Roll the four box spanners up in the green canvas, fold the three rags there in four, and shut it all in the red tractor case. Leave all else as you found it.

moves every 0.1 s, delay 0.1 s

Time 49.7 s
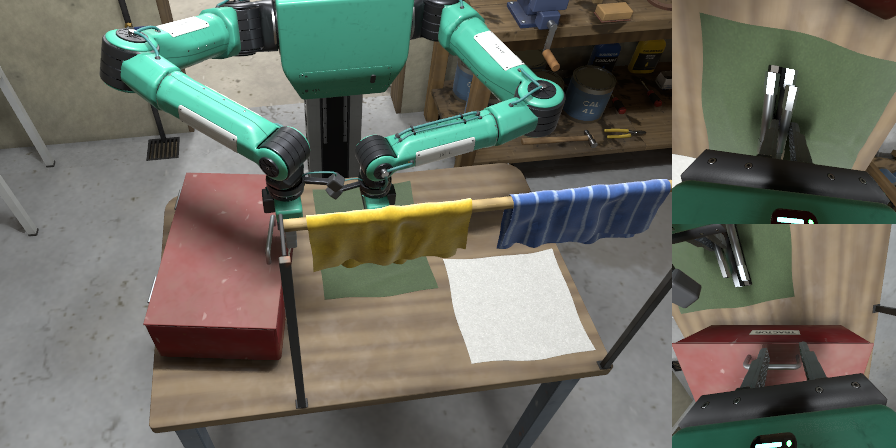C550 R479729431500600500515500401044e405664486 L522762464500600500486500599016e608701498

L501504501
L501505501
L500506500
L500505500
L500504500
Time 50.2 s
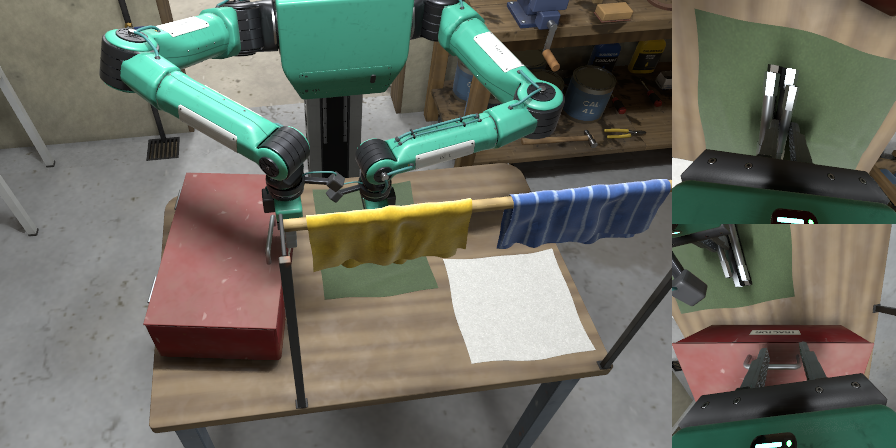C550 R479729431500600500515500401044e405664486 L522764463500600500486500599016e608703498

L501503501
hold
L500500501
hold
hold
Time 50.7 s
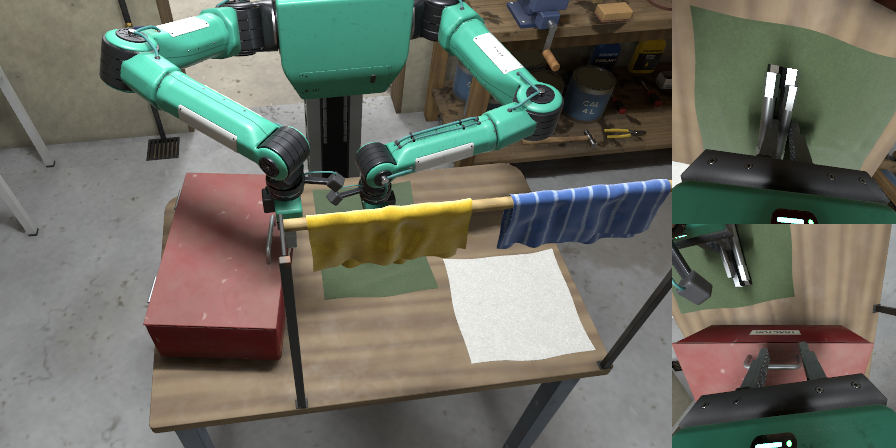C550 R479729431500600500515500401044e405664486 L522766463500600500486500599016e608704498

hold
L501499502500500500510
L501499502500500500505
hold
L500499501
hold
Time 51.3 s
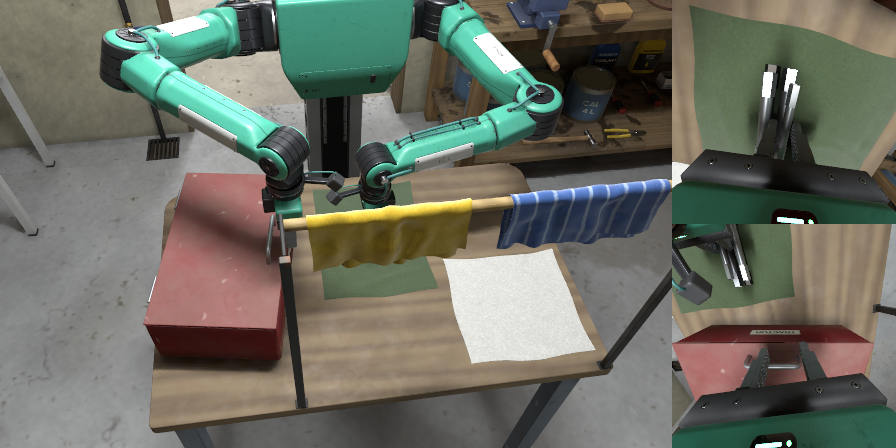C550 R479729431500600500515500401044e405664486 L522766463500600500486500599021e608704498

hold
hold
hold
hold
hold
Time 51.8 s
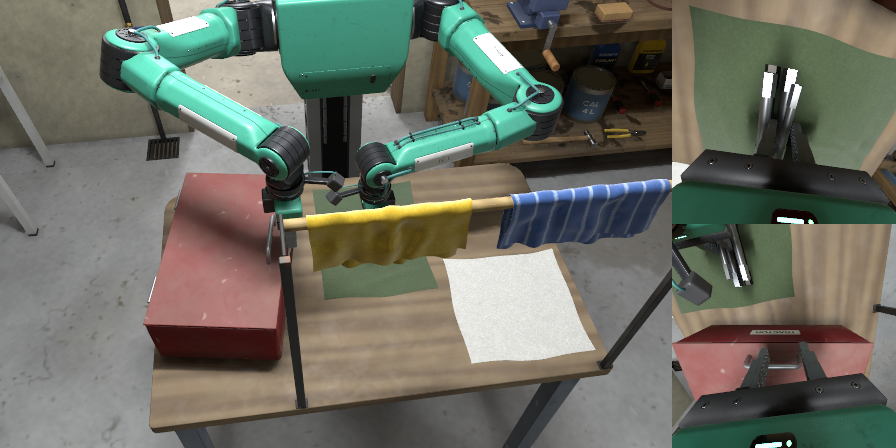C550 R479729431500600500515500401044e405664486 L522766463500600500486500599021e608704498

L501499501497500500500
L500499502493500499500
L500499501489500498500
L500499501486500498500
L501498501486500498500
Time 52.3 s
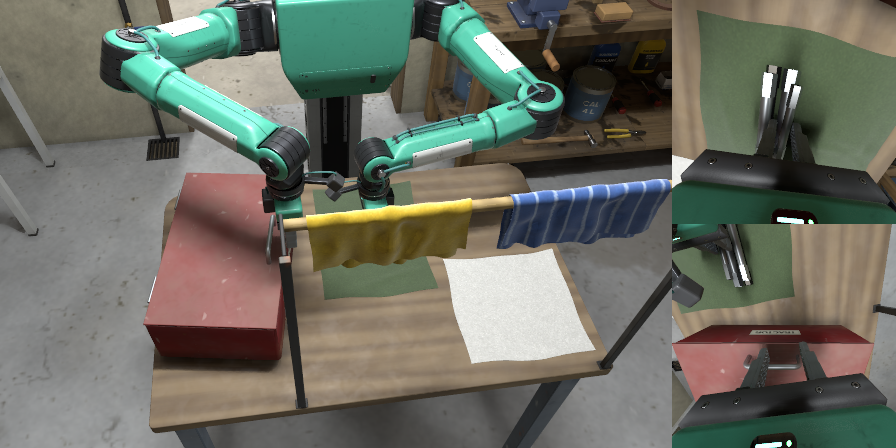C550 R479729431500600500515500401044e405664486 L522766464501600491486509599021e609703498

L501498501487500498507
L501498499489500499500
L500498498492500499514
L501498498495500499500
L501499497496500499500
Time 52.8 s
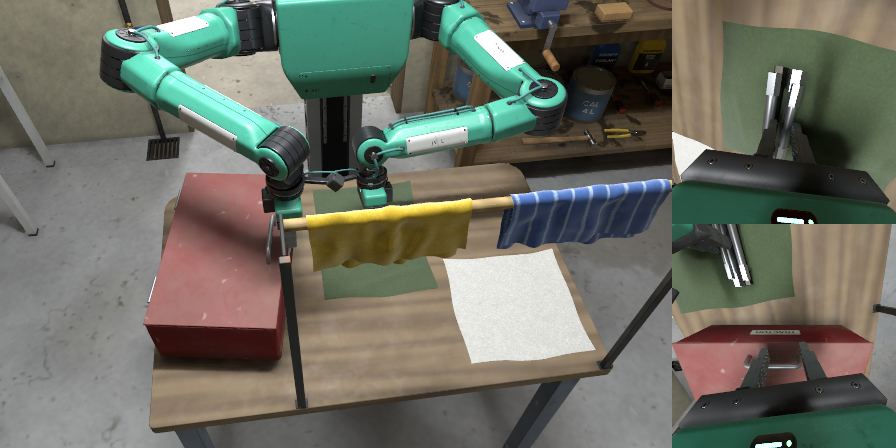C550 R479729431500600500515500401044e405664486 L522766463504595470486530594021e610701499

L501499497e499495499
L501499498499500500500e499497500
L501498498499500500500
L501499498
hold
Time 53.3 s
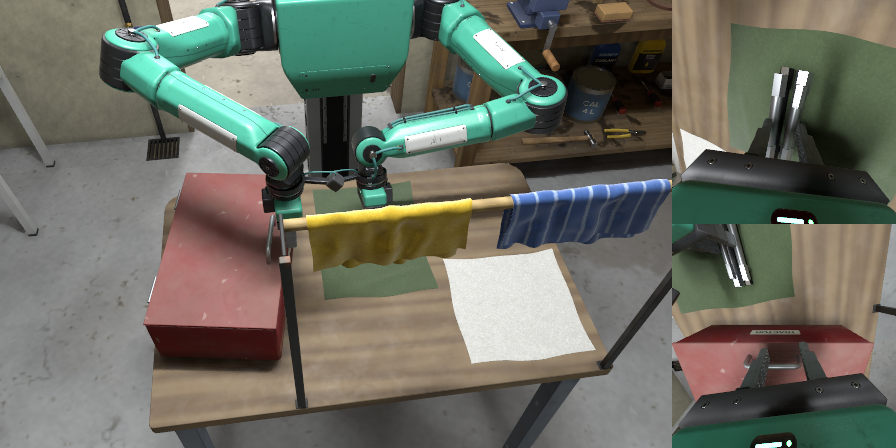C550 R479729431500600500515500401044e405663486 L523765461505594466486534593035e610700499

L500500499
L500500499
hold
hold
hold
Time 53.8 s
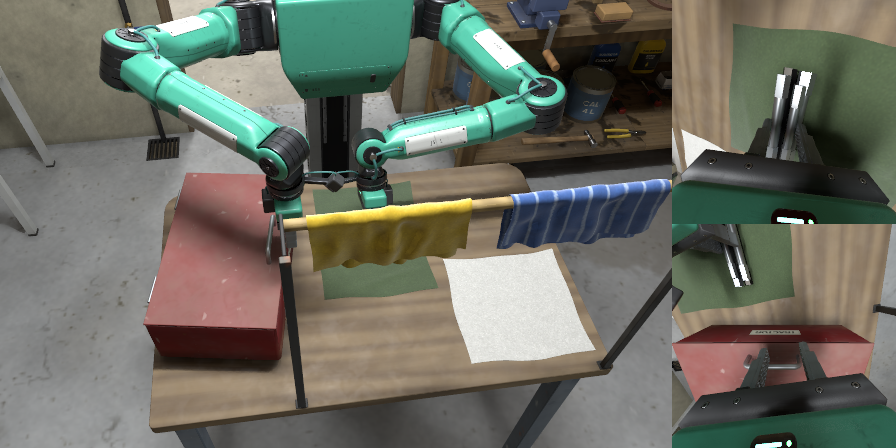C550 R479729431500600500515500401044e405663486 L523766460505594466486534593035e609700499

L500496502
L500494503
L501490504
L502487504501500500503
L507486500503500500500
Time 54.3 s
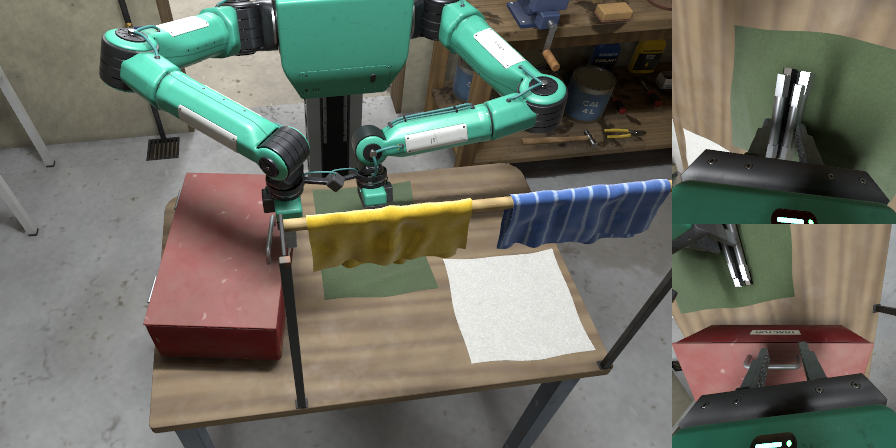C550 R479729431500600500515500401044e405663486 L523764461505594466486534593035e610699499

R501499501 L514487495505500501500
R506501500 L524490488509500502500
R513503500 L531494481512500502504
R523507500 L536498476513500502500
R531511499 L535501475513500502500
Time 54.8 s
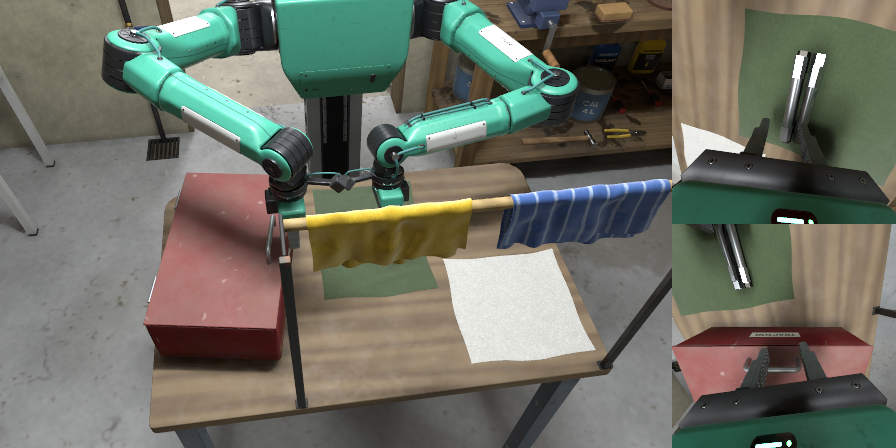C550 R481730430500600500515500401044e407664485 L532758456503598478486522597042e616697502

R536516498 L531505476512500502500
R535520498 L525508478510500501500e499505499
R527525499501500500500 L519512479508500501500
R517528500e520513491 L513513480506500501500
R509531499501500499500 L509514483504500500500
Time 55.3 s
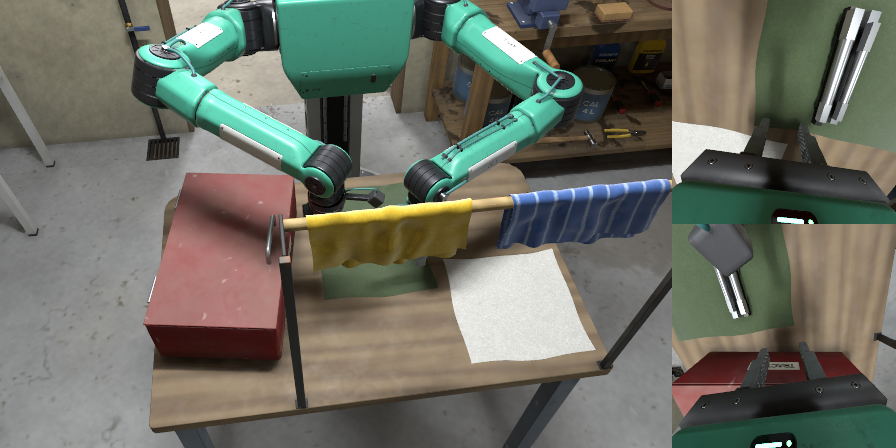C550 R498740429499600501515501401044e421669479 L547762443500600499486501599042e618700503

R505532500501500499500 L507511487503500500500
R503534500501500500500 L505508491
R502534500501500500500 L503505495501500500500
R502531500501500500500 L502501498
R502527500501500500500
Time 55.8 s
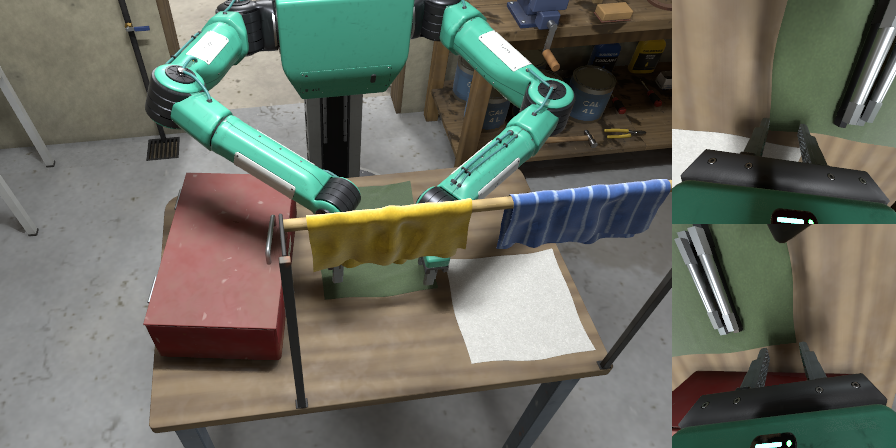C550 R501758429500600503515503401044e426677476 L551768436499600505486495599042e614703501

R502520501501500500500
R502514501
R501506501
hold
R499499501
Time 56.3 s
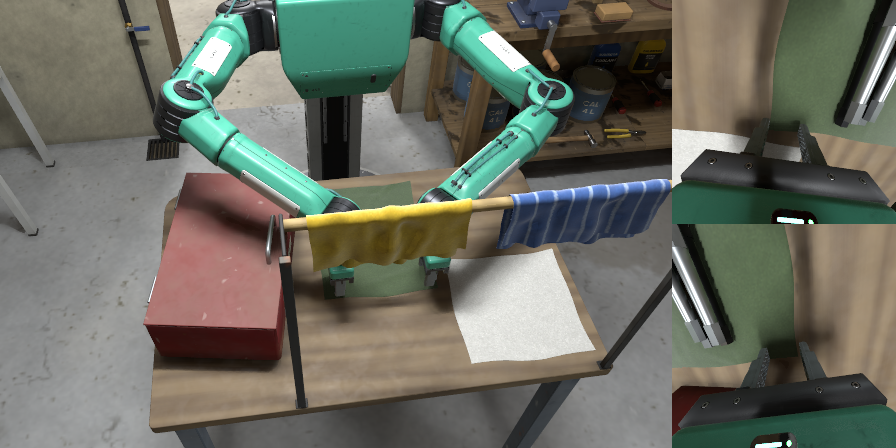C550 R502768428499600505515505401044e428683474 L551768436499600505486495599042e614704501

hold
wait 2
R500502501 L500502501
R500505501 L500505500
R500509502 L500509499
R500511502 L500511499
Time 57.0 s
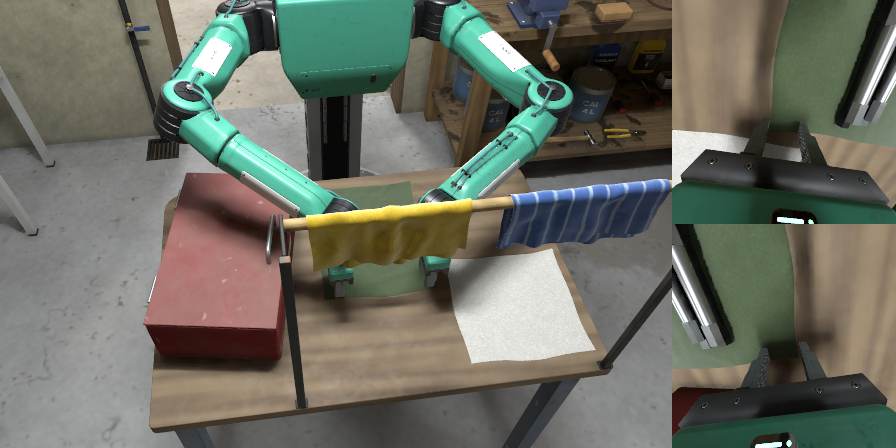C550 R502769428499600505515505401044e428684474 L551769436499600505486495599042e614704501

R500510501 L500510500
R499507501 L500507500
R499505501 L500505501
R499504501 L500504501
R500503501 L500503501
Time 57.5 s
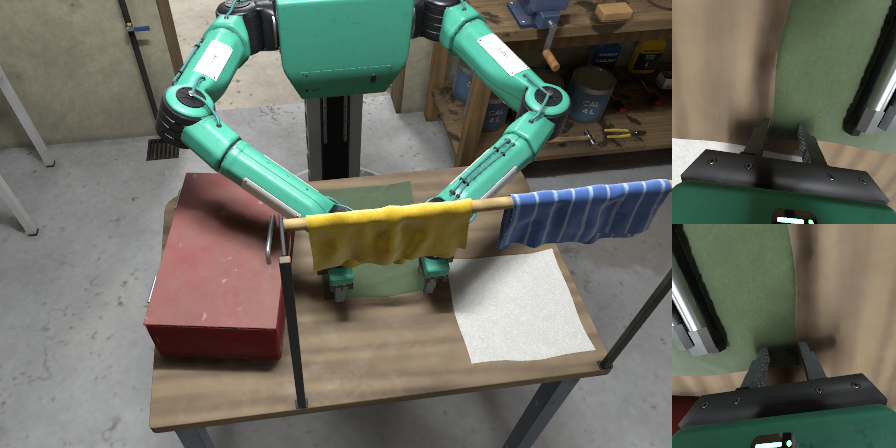C550 R502774429499600505515505401044e428687473 L551774435499600505486495599042e613707501

R500502501
L500500501
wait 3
R500501501 L499501501
hold
hold
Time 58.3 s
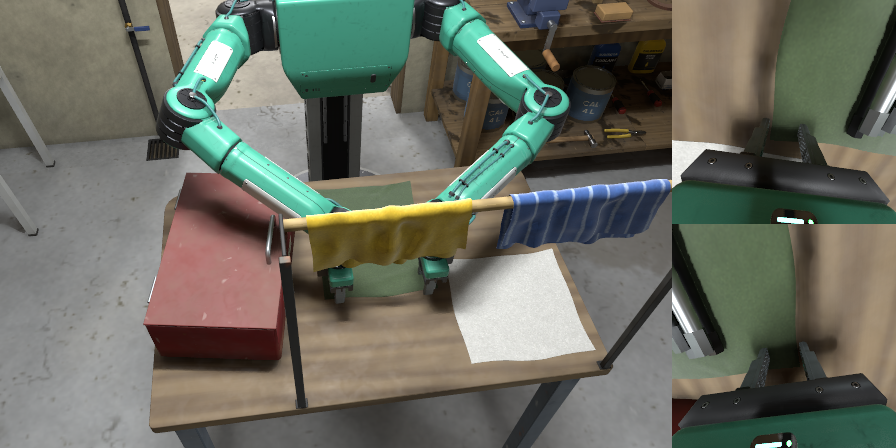C550 R502775429499600505515505401044e429687473 L551775435499600505486495599042e613708501

R500502502501500500495 L499502502501500500495
R499502503e503499500 L499502503
R499502504500500500493e502499500 L499502504500500500492
R499502505 L499502505500500500492
R499501506501500500494 L499501506501500500493
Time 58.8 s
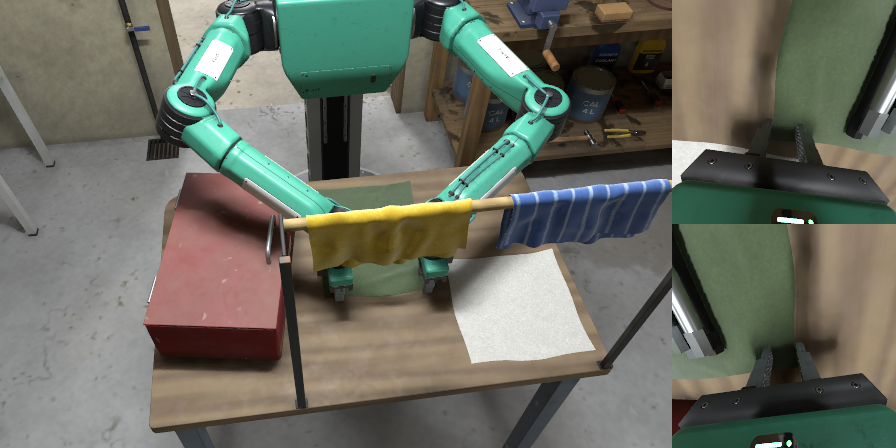C550 R502775429500600504515504401035e429686473 L551775435499600504486496599030e613708501

R499501507 L499501506501500500492e498500499
R499501507501500501494 L499501506e498500499
R499501507 L499501506501500500495e498501499
R499501506501500500495 L499501505e498503499
R499501505 L499501505501501500495e498503499
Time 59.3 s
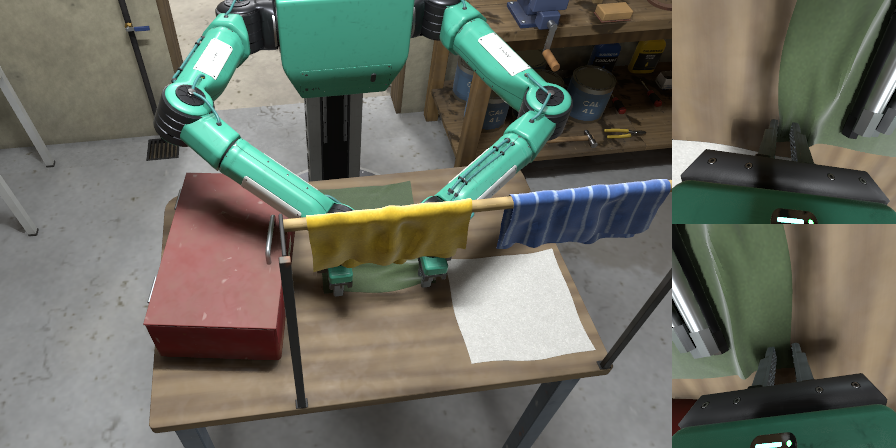C550 R502775431499600504514504401019e428685474 L551775437499600504485496599018e614707502

R499501505501500500494 L499501505e498502499
R499501506 L499501505500500500496e500500500
R500501505500500500496 L499501505
R500501504 L500501504501500500497
R499501503500500500497 L500501503
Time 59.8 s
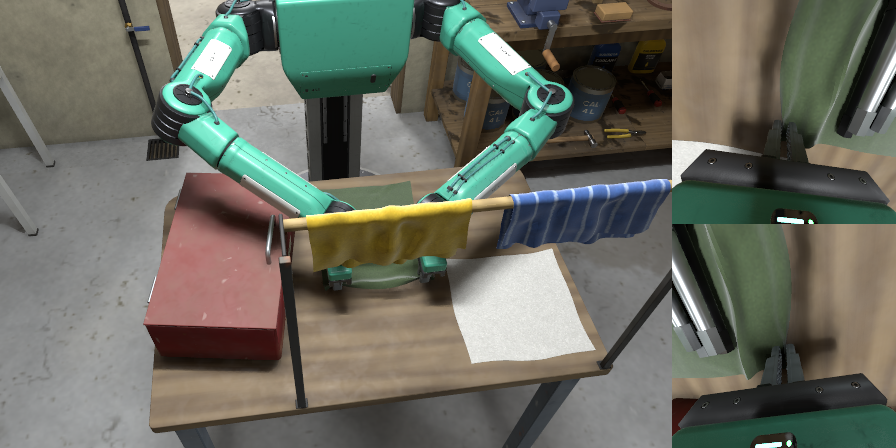C550 R501775433500600505514505401008e427686474 L550775439499600505486495599005e615707502

R499501503 L500502503500500500500
R500501503501500501505
hold
R500501501500500500500
R500501501500500500497 L500502501500500500497
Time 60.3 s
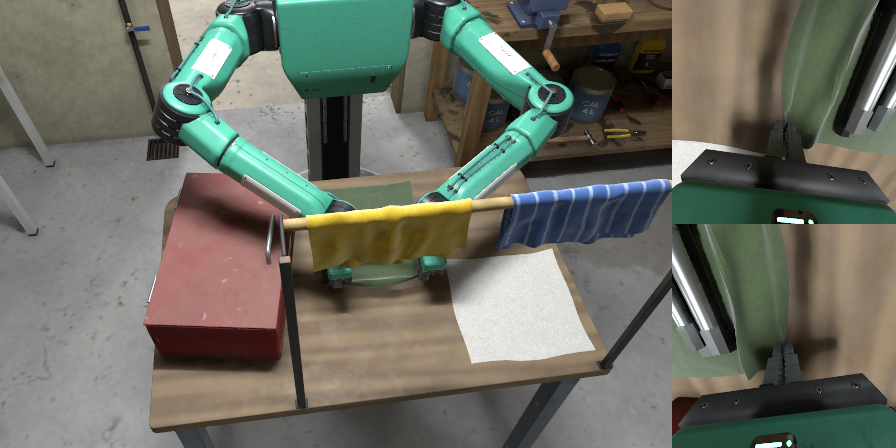C550 R501775433499600505514505401004e427685474 L550775440499600505486495599005e616707502

R500501502500500500500
hold
hold
hold
hold
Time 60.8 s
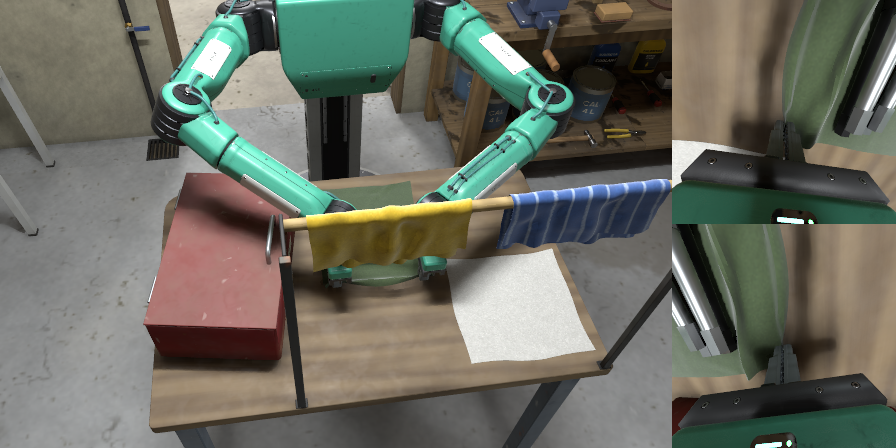C550 R501775434499600505514505401002e427685474 L550775440499600505486495599002e616707502

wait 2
R500500501499500500500 L500500501
R500497501498500500500 L500498502498500499500
R499493501497500500500 L500494502497500499500
R499488501495500499500 L500490503495500500500
R499485502494500499500 L500486505494500500500
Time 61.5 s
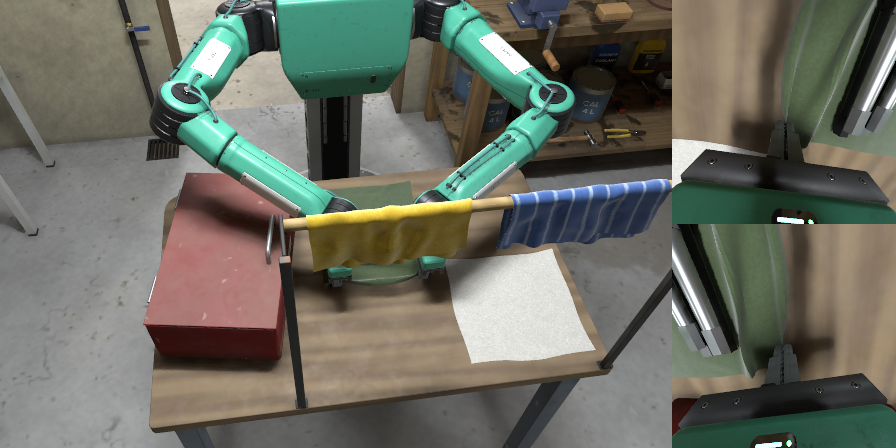C550 R501774434499600503515503401002e426684474 L550774440500600503486497599002e616706503

R499485504493500499500 L500484506493500499500
R499485506492500499500 L499484506492500498500
R499485507491500499500 L499485506491500498500
R499485507491500499500 L499486507491500499500
R499487508490500498500 L499486509491500499500
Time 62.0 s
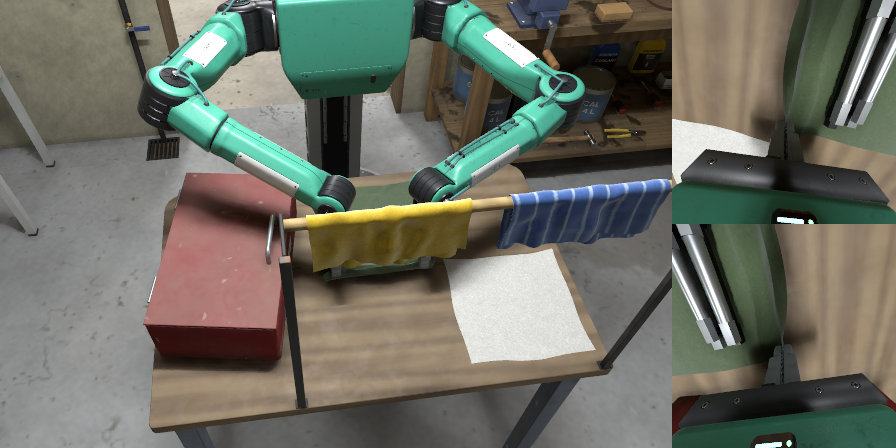C550 R501767435501599489515489402002e421677477 L550767443502599489486511598002e622702506

R498488510490500498500 L499487510490500499500
R498488511490500499500 L498488511490500498500
R498489512490500499500 L499490511490500498500
R498490512490500499500e496487505 L499491511490500498500
R498492512490500499500e497488505 L499491512490500499500
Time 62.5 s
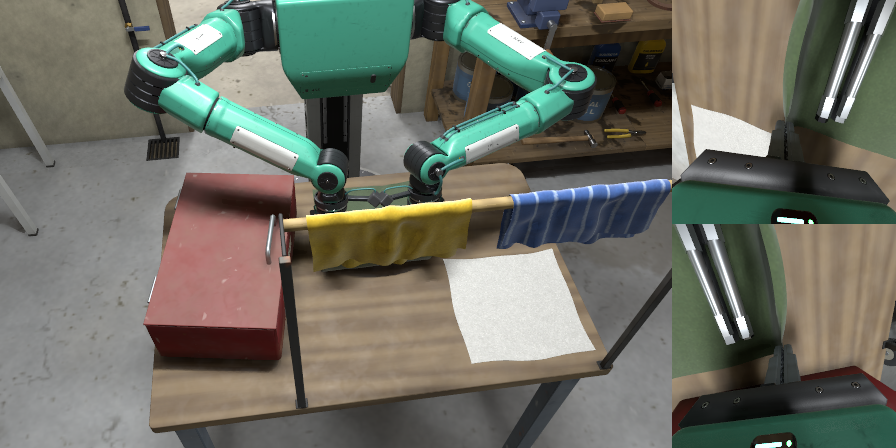C550 R500760440504596471514471405002e416670480 L549760447504596472486529595002e627698509

R498493512490500499500e497491504 L498492513490500499500
R498494514490500498500e497495503 L498494514490500498500
R497495514489500498500e497494503 L498495514490500498500
R497497514489500498500e499499501 L498497514490500498500
R498497514490501499500e500500500 L498498514490500498500
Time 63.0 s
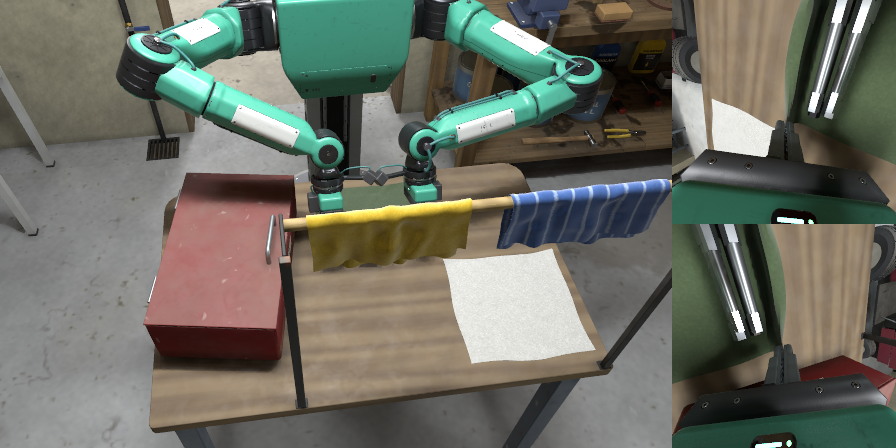C550 R499757447507589454513453412002e414664482 L548757454506589454487546588002e630697512

R498499514490501499500e502503498 L498499514490500498500
R498501514490500499500e503503498 L498501514490500499500
R497503514490500499500 L498503514490500499500
R498504514491500499500 L498504514490500498500
R498505514491500499500 L498504513491500498500
